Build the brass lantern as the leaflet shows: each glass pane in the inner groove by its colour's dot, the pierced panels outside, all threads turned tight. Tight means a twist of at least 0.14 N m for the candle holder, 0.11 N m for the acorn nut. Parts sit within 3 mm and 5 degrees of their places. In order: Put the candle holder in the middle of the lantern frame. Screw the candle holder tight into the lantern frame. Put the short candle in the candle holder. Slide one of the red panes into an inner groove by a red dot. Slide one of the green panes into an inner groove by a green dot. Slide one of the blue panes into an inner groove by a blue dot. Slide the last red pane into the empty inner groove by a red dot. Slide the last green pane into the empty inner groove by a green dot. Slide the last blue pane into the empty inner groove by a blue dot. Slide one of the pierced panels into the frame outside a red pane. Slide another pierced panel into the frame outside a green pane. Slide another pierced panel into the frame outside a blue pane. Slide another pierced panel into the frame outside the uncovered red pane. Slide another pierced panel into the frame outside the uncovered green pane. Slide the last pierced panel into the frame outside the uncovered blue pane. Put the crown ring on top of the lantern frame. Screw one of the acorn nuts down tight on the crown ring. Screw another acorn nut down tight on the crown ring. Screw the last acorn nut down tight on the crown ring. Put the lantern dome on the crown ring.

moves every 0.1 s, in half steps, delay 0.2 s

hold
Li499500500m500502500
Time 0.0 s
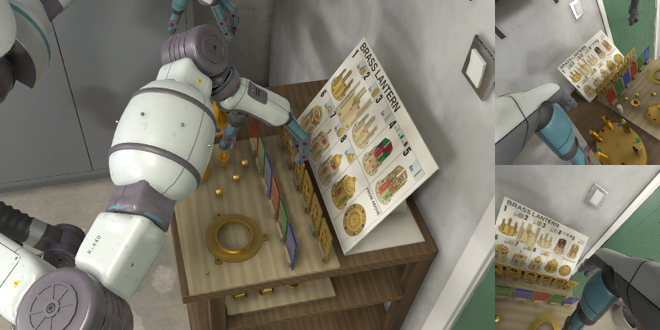C549 R510705441500600501599500487119t521486652i530630654m506630655e447679338 L477714544501600499401501513119t521514652i530370654m506370654e396719630

Li497500500m500524498
Li494500500m500554482
Li493500499m502565454
Lm503545449
Lm502518466
hold
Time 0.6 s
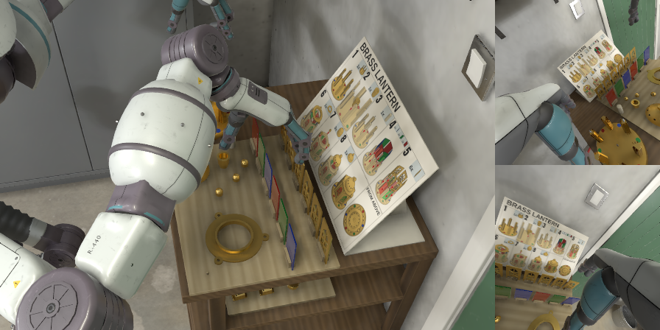C549 R510705441500600501599500487119t521486652i530630654m506630655e447679338 L477714544501600499401501513086t521514652i522374654m508441611e396719630

Lm500502492
Lm500501494
R500498500
R500496500e505506505
R500492500e509518505 L500502500
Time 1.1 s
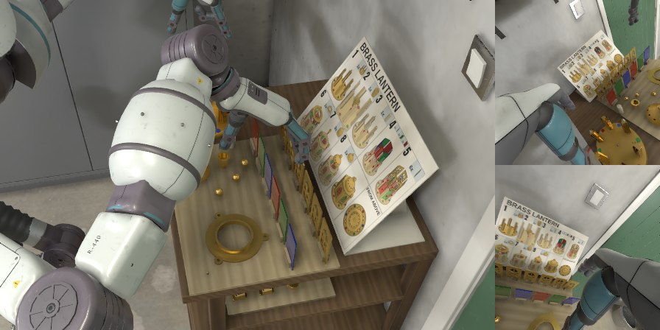C549 R510705441500600501599500487119t521486652i530630654m506630655e447679338 L477714544501600499401501513083t521514652i522374654m508446593e396719630

R500490500e507516505 Le500506498
R500486500e505508505 Le499504496
R500480500e505502505 Le499504496
R498478500e503498508 Le499506494
R500478500e503496508 Le499506494
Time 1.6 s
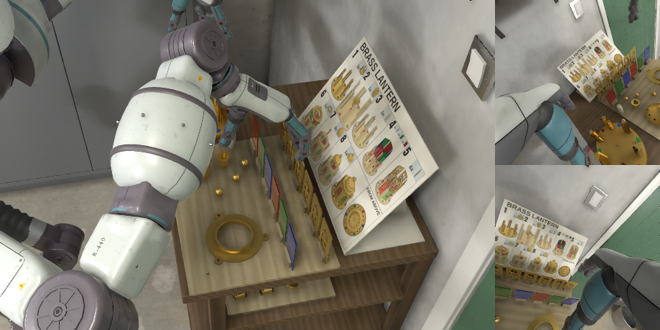C549 R510701441500600501599500487119t521486652i530630654m506630655e449682339 L477714544501600499401501513083t521514652i522374654m508446593e396720629

R500470500e503490508 Le497506492
R500470500e503488508 Le494506491
R500466500e501484508 Le492504491
R500466500e501484508 Le490504492
R500462500e501480508 Le490504490
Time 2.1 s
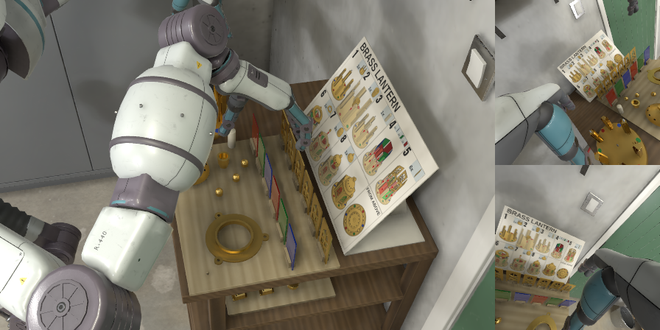C549 R510694441500600501599500487119t521486652i530630654m506630655e449679341 L477714544500600499401501513083t521514652i522374654m508446593e395722627

R500460500e499474508 L500502500e488502490
R500458500e501476508 Le486500490
R500456500e502476510 Le486498490
R500454502500500498500e502474510 Le486498488
R500454502e500472510 Le484496489
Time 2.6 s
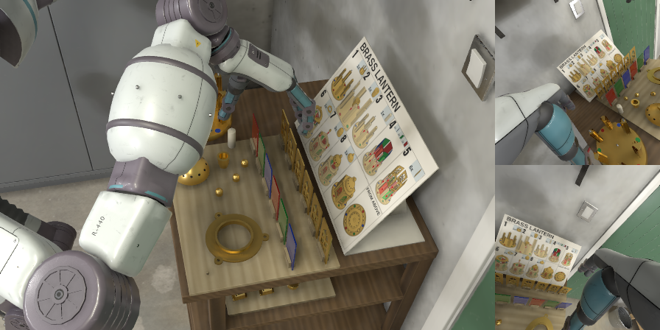C549 R510683441500600501599500487119t521486652i530630654m506630655e450672343 L477714544500600499401500513083t521514652i522374654m508446593e392722624

R498456500e497470509 L500500498e482494489
R500458498e497468507 Le480494489
R500462500e495470507 Le478494488
R500460500e495468507 Le476490488
R500454500e493464507 Le474488488
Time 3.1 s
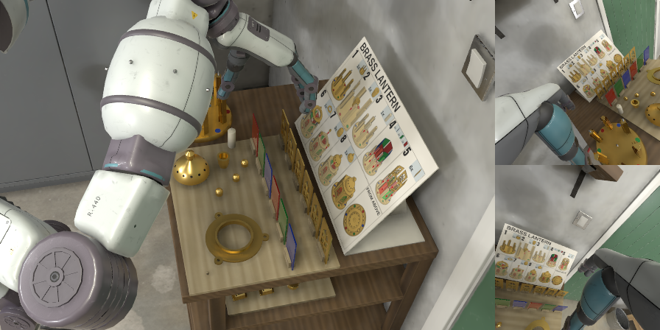C549 R510670441501600501599500487119t521486652i530630654m506630655e449664346 L477714544500600499401501513083t521514652i522374654m508446593e387721621

R498456500e493464507 L498500500e474486488
R498458500e491466508 Le474486488
R500460500e491466508 Le474484488
R500460500e489466508 Le474484488
R500464500e487468508 Le473482486
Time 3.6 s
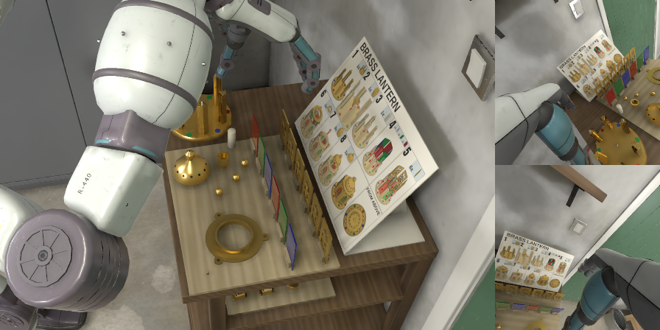C549 R510657441501600501599500487119t521486652i530630654m506630655e447655347 L477714544500600499401500513083t521514652i522374654m508446593e380717618

R500468500e483468507 Le473480486
R500470500e481466505 Le473480486
R500476500e483474505 L498498500e478482490
R500478500e487482508 Le482486491
R500484500e489490508 Le486490492
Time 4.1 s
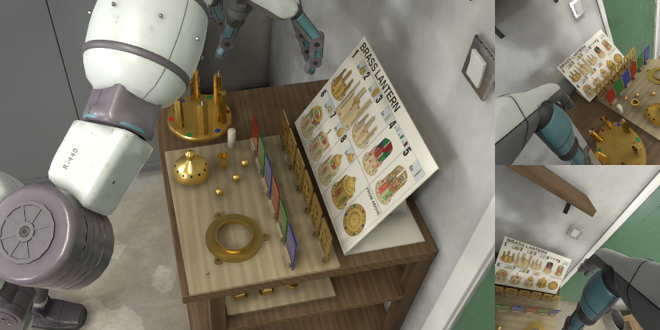C549 R510648442501600501599499487119t521486652i530630654m506630655e443646349 L477714544500600499401500512083t521514652i522374654m508446593e373712614

R502484500e491490508 L502496500e491490495
R502488500e495496509 Le493492497
Re498502511
hold
R502498500500500500500e501508508
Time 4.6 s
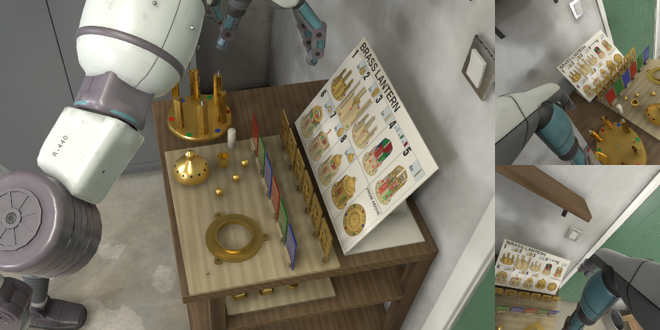C549 R510645441500600501599500487119t521486652i530630654m506630655e440645352 L477714544500600500401500512083t521514652i522374654m508446593e370709613

R502500500
hold
hold
hold
R495502483e488486478 L505496485500498500500t500499500i500502500
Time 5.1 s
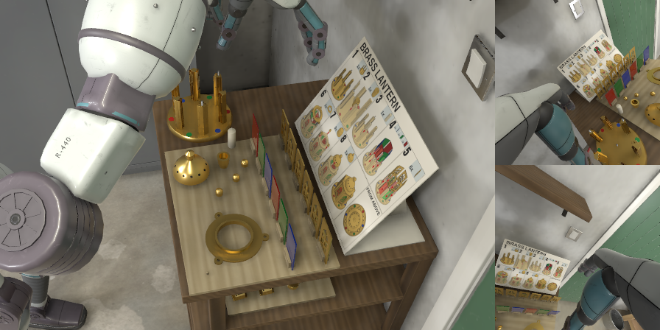C549 R511646441500600501599500487119t521486652i530630654m506630655e441646353 L477714544500600500401500512083t521514652i522374654m508446593e370709612

R491508463e471472452 L512496465500494500500t500496501i500505500
R489514437e453462429 L522494441500490498500t500493501i500507500
R485520417e443480421 L529492422500486498500t500490501i500506499
R481526404e439508421 L535492409500484500500t500489500i500506498
R480528398e434522424 L538492402500484500500t500490500i500506499
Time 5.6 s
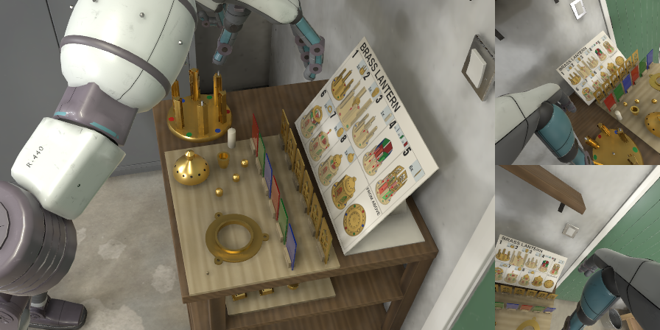C549 R508650427500600500599500487119t521486652i530630654m506630655e432641339 L482713530501600499400501503067t522504653i522386655m508446593e383713606

R480526398 L538490402502484500500t500490500i500508500
R478526400 L536492404502484500500t500490500i500509500
R478530400500502502500 L534494407500484500500t500489500i500510500
R478528398 L533492409500484498500t500489500i500510500
R480526398e419508443 L529492422500486498500t500489500i500510500
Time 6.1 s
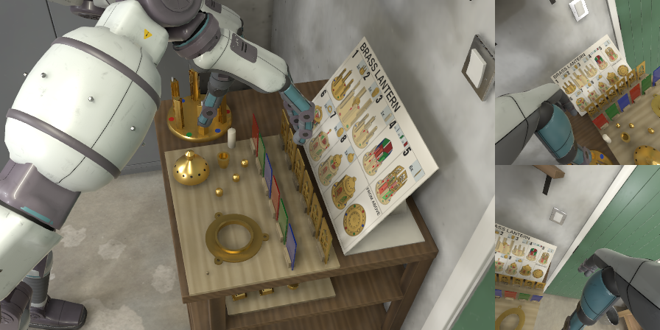C549 R503657402500600501599500487119t521486652i530630654m506630655e413647319 L492712506500600499401500489047t522489653i522398655m508446593e410721582

R480528400e420508447 L523496437502488500500t500490500i500505500
R478526400e423518455 L517496456502492500500t500501500i500501500
R479530402498500500500 L510498474500496498500t500495499i500508499m500500498
R479524404 L504496489t500501500i500502500m500499500
R480524408 Lt500497500
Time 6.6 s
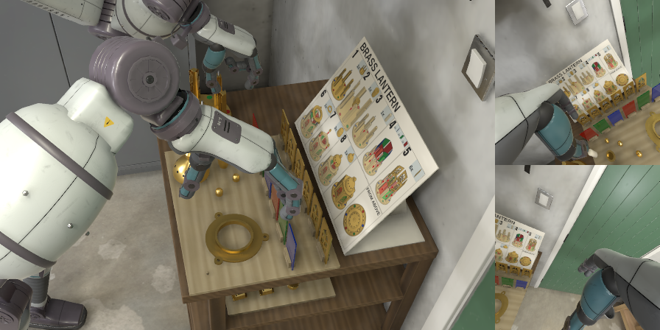C549 R497666371500600500599500487119t521486652i530630654m506630655e391652305 L498710491501600499402501479029t522478653i522410654m508446592e422723566

R482524420 Lt500493499i500506499m500500499
R487518435500502500500 Lt500498500i500499500m500500501
R494512454 Lm500500501
R497508470
R498504486
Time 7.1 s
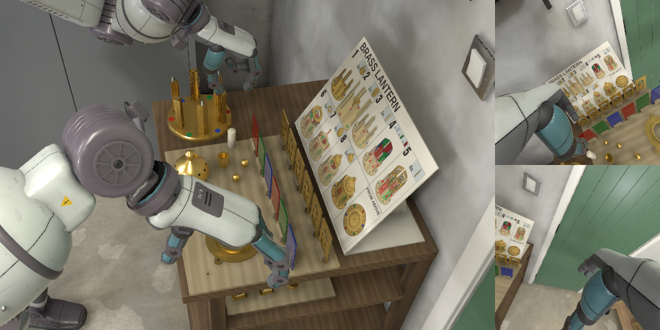C549 R494670354500600500599500486119t521486652i530630654m506630655e375652299 L498710490501600499402501480027t521475653i522409654m508446593e422723565

hold
hold
hold
R498500498 L502500500 B500499501
R495500497 L504500497 B500498503
R493500495500502500500 L503500493500502500500 B500498505
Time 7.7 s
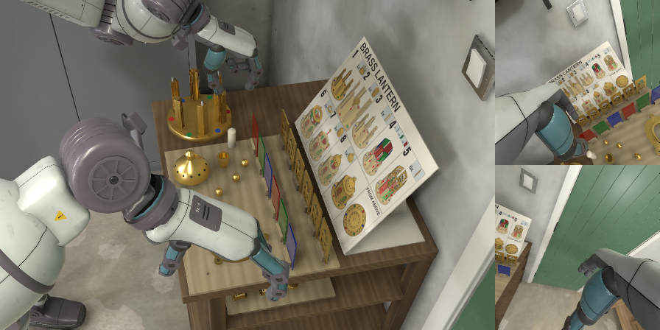C549 R493671352500600500599500486119t521486652i530630654m506630655e373652298 L498710491501600499402501480028t521475653i522408655m508445593e422723565

R491500494500504500500 L503500491500504500500 B500497506
R488498492500504500500 L505500491500504500500 B500495508
R486498488500504500500 L506500487500504500500 B500494511
R483502485500504500500 L505500485500504500500 B499493513
R481502483500506500500 L507500484500506500500 B499492514
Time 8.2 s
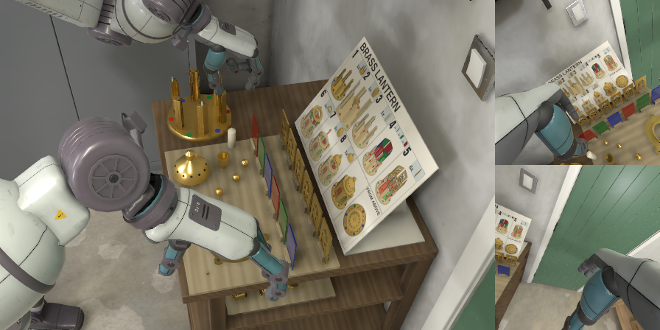C549 R493671353500600500599500486119t521486652i530630654m506630655e375651296 L498710491501600499402501480028t521475653i522408655m508445593e420723564

R477500484500506500500 L507498483500506500500 B500491515
R475498482500506500500 L509498480500506500500 B500490516
R477500482500508500500 L510502478500508500500 B500490518
R474500480500508500500 L510502476500508500500 B500489519
R472500479500508500500e466482490 L510500478500508500500 B500488520
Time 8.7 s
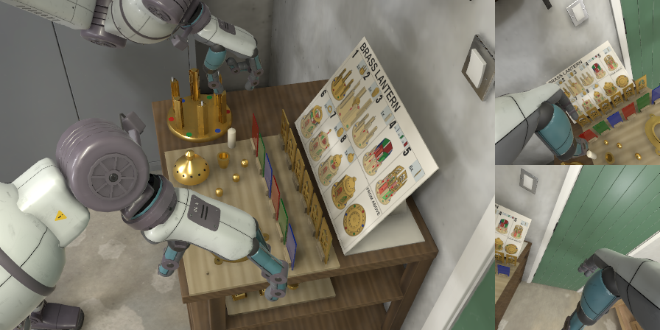C549 R493671352500600500599500486119t521486652i530630654m506630655e377649291 L498710491501600499402501480028t521475653i522408655m508445593e416722561

R470498479500508500500 L512498476500508500500 B499488521
R468498477500508500500 L512498474500510500500 B499488523
R467502475500510502500 L510502474500510500500 B500487523
R468500477500510502500 L512500474500510498500 B500486523
R469500475500510500500 L516500473500510498500 B500486524
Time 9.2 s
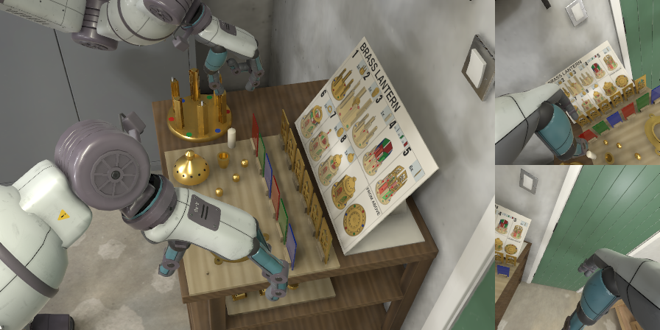C549 R493671352500600500599500486119t521486652i530630654m506630655e380646284 L498711491500600500402500480028t521475653i522408655m508445593e410721557

R467500473500508500500 L514500473500508500500 B500487524
R465500476500508500500 L512498474498508500500 B499487524
R466500478500510500500 L512500474498510500500 B499486524
R466500478500510500500 L510500474500510500500 B500486524
R469498475500510502500 L512500474500510500500 B500487523
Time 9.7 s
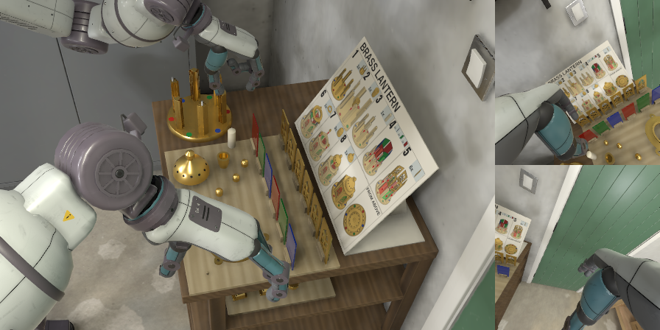C549 R493671353500600500599500486119t521486652i530630654m506630655e385642278 L498710491500600499402500480028t521475653i522408655m508445593e404721552

R472500477500508502500 L514500473500508500500 B500488522
R472500479500508500500 L512500478500508500500 B500488521
R470498481500508500500 L510500478500508498500 B499488520
R470498481500508500500 L508500478500508498500e510494496 B499489520
R472500481500508500500 L508500478500508500500 B500489519
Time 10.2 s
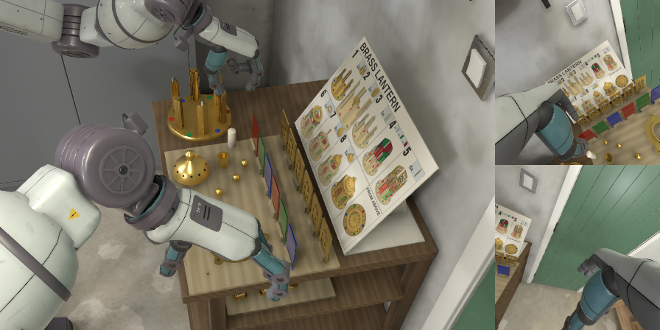C549 R494671352500600500599500486119t521486652i530630654m506630655e389637272 L498710491500600499402500480028t521475653i522408655m508445593e399720547

R477500482500506500500 L509498482500508500500 B500490517
R481502485500506502500 L509502484500506500500 B500491515
R481500487500506502500 L507502484500504500500 B500492514
R482498489500504500500 L506500487498504500500 B500493513
R484500489500504500500 L506500489498504500500 B499494511
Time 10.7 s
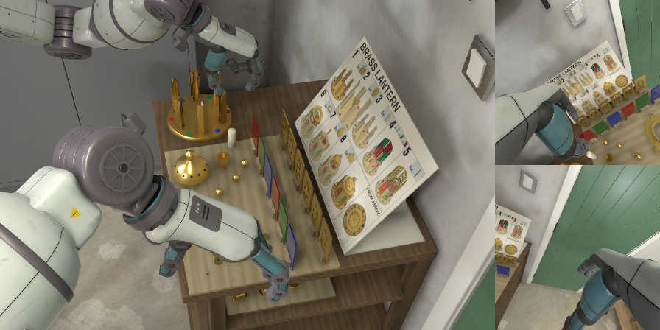C549 R493671352500600500599500486119t521486652i530630654m506630655e393634268 L498710490501600500402501480028t521475653i522408655m508445593e396719545

R488500490500504500500 L505500491500504500500 B499495509
R491500494 L503500491 B500496507
R493500495500502500500 L503498493500502498500 B500497505
B500498503
R498500500
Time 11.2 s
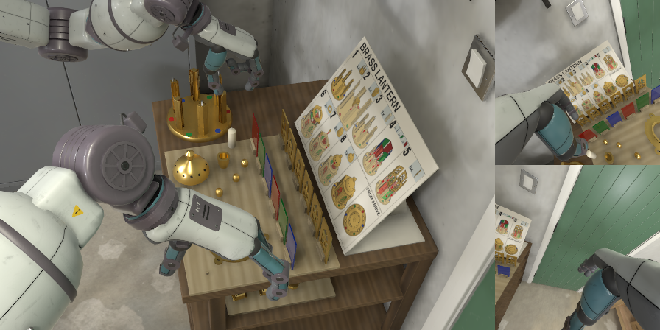C549 R493671352500600500599500486119t521486652i530630654m506630655e395632266 L498710490501600499402501479028t521475653i522408655m508445593e394719543

R498498500
hold
hold
hold
hold
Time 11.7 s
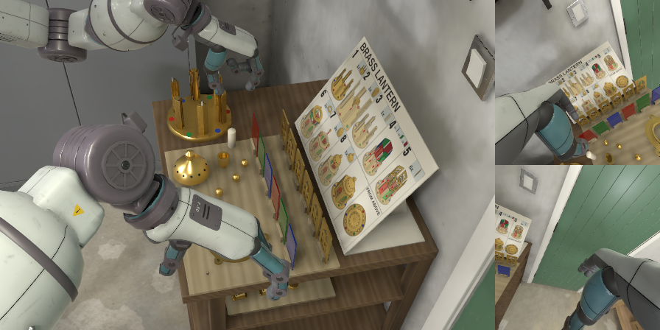C549 R493671352500600500599500486119t521486652i530630654m506630655e395632266 L498710491501600499402501479028t521475653i522408655m508445593e394719543

L501498496
L504496489502502498500e505488507
L505492483501504496500e509478517
L506488479501504496500e512472522
L507492470501506496500e516466524
L509490468503506493500e517456529
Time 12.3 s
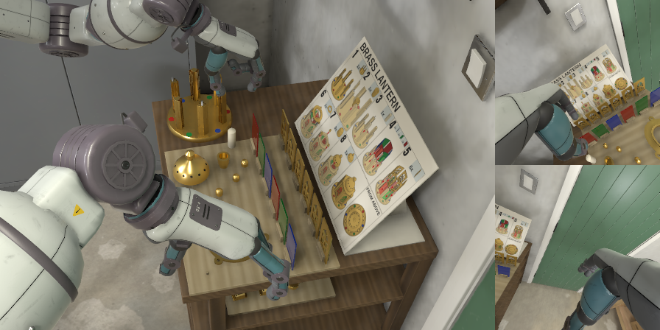C549 R493671352500600500599500486119t521486652i530630654m506630655e395632266 L499709487503600500402503481028t521475653i522408655m508445593e396715545

L506494466503506493500e518448535
L504496465501508496500e519442537
L503502469499506496500e515438540
L500508476499506496500e514432542
L495516483e510428545
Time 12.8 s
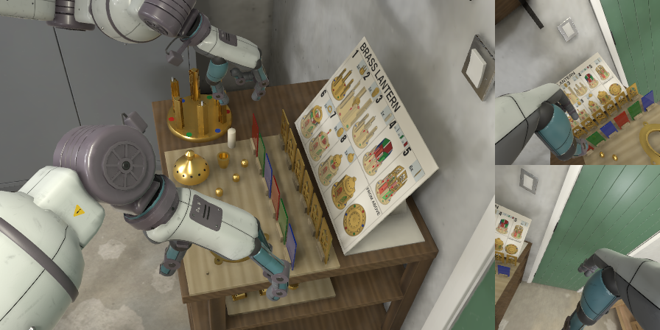C549 R493671352500600500599500486119t521486652i530630654m506630655e395632266 L501707478509600503401509487028t521475653i522408655m508445593e401700554

L492520489500504500500e508426543
L489524498498502502500e503424542
L485530509499500504500e497424541
L485530517497498505500e495426540
L484530525497496505500e490428538
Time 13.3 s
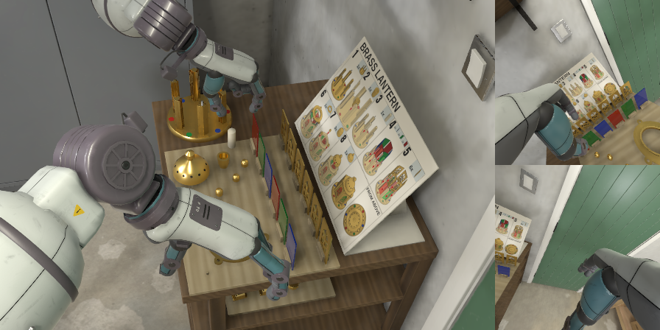C549 R493671352500600500599500486119t521486652i530630654m506630655e395632266 L499714476508600504401509490028t521475653i522408655m508445593e403680566

L481532532497494507500e488434535
L482526534497494507500e487438531
L484526535497494507500e486446527
L484524533497492507500e488454522
L487518531497492505500e487460519
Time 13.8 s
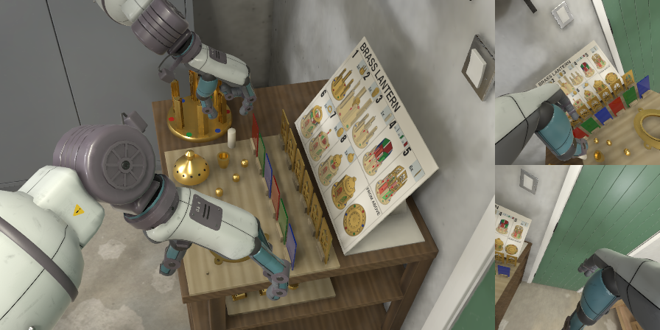C549 R493671352500600500599500486119t521486652i530630654m506630655e395632266 L494722484503600502401504485028t521475653i522408655m508445593e400663575

L488514524497494505500e488468514
L491510520e492476510
L494508511500498502500e497486505
hold
L500500502
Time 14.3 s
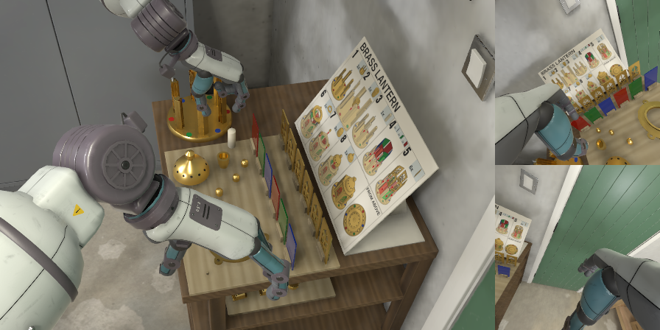C549 R493671352500600500599500486119t521486652i530630654m506630655e395632266 L490726490500600500402500480028t521475653i522408655m508445593e397655578

hold
hold
L500504500498504500500
L500510500498512500500
L500520500500520500500
L502526500500526500500
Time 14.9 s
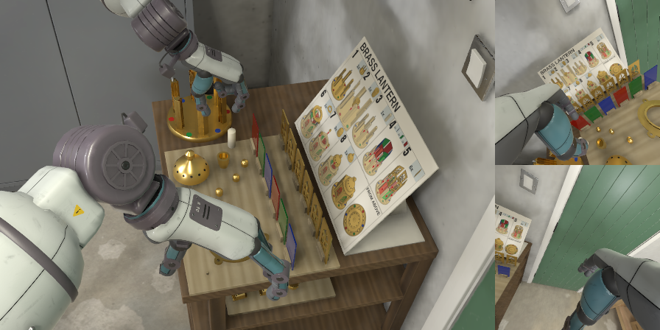C549 R493671352500600500599500486119t521486652i530630654m506630655e395632266 L491727490500600500401500484028t521475653i522408655m508445593e396655579

L502528500500530498500
L500530500498532498500e484500511
L500532500498534500500
L502532502498534500500
L500532502498534500500
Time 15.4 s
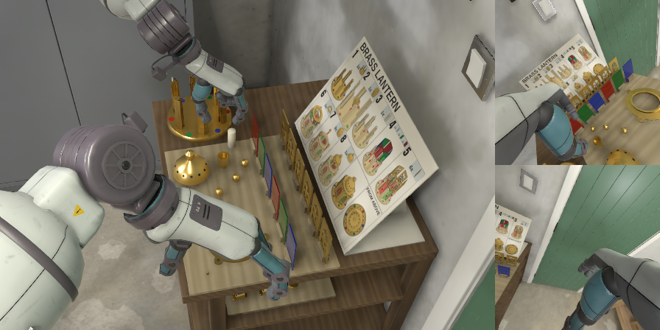C549 R493671352500600500599500486119t521486652i530630654m506630655e395632266 L491735490500600500401500515028t521475653i522408655m508445593e393656581

L500534500498534500500
L500532500498534498500e500492502
L502530500498532498500e504490499
L502524500498526500500
L502520500498520500500
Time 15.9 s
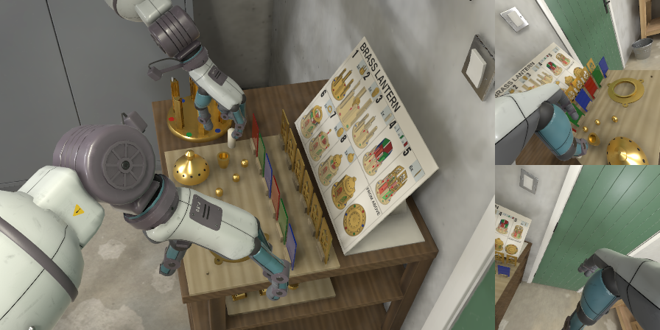C549 R493671352500600500599500486119t521486652i530630654m506630655e395632266 L491744490501600499411501545028t521475653i522408655m508445593e392656582

L500516502500514500500
L500508502500510500500
L500502500
hold
hold
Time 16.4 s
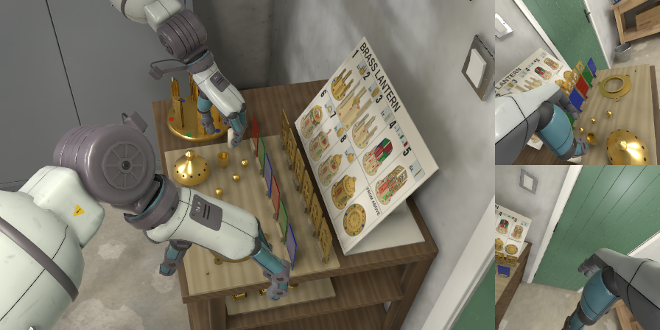C549 R493671352500600500599500486119t521486652i530630654m506630655e395632266 L492747490501600499416501554028t521475653i522408655m508445593e393655581

hold
L500518502
L500536502
L500550500
L500554500
L500554500e506524491
